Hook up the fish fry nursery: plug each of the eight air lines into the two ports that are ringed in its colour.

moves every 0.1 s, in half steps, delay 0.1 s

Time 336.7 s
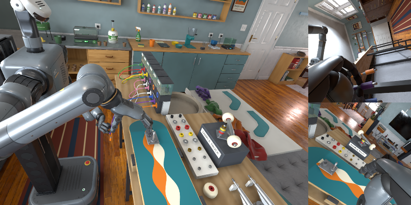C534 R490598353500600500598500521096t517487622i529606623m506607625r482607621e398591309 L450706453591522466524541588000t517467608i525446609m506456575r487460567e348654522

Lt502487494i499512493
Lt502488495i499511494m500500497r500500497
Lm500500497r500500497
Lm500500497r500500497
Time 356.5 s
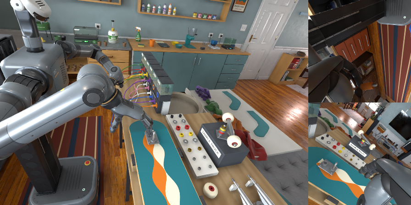C534 R490599353500600500598500521096t517487622i529606623m506607625r482607621e398591309 L448640442536534413589459521000t516465607i524448609m506455564r486458556e400604555

L531466524550510483500
L530468525552508482500
L533470525552508482500
L533470525555508482500
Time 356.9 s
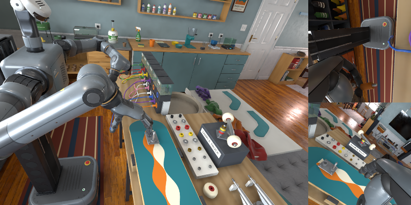C534 R490599353500600500598500521096t517487622i529606623m506607625r482607621e398591309 L454632447536560428583444494000t516465607i524448609m506455564r486458556e411587550

L531470524555506482500
L531472524555506482500
L530474522553508483500
L530474522552508482500
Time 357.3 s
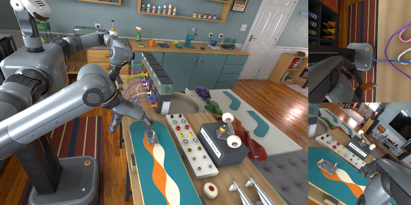C534 R490599353500600500598500521096t517487622i529606623m506607625r482607621e398591309 L461627453541577451574440470000t516465607i524448609m506455564r486458556e421573541

L531476524552506482500
L533480525550506483500
L534488527546506484500
L540498532537506489500e511468463
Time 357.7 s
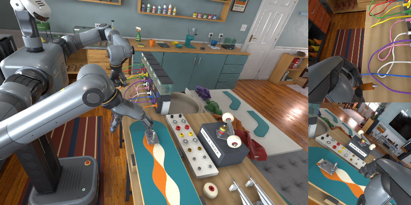C534 R490599353500600500598500521096t517487622i529606623m506607625r482607621e398591309 L469621460552584484563450441000t516465607i524448609m506455564r486458556e428562529

L548510538527504492500
L554522542516502495500
L556534545508500497500
L558540544
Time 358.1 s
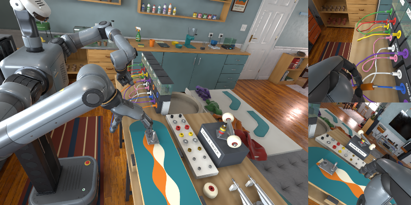C534 R490599353500600500598500521096t517487622i529606623m506607625r482607621e398591309 L480622469558582500557459429000t516465607i524448609m506455564r486458556e430559524

L555542538
L545544528
L534542517500498500500
L525536509
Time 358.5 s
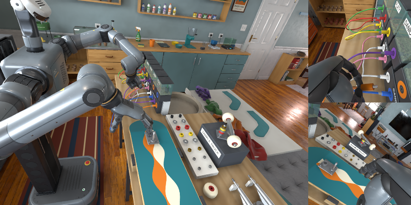C534 R490599353500600500598500521096t517487622i529606623m506607625r482607621e398591309 L492630477558581501557460429000t516465607i524448609m506455564r486458556e431564525

L515524503
L507514502
hold
hold
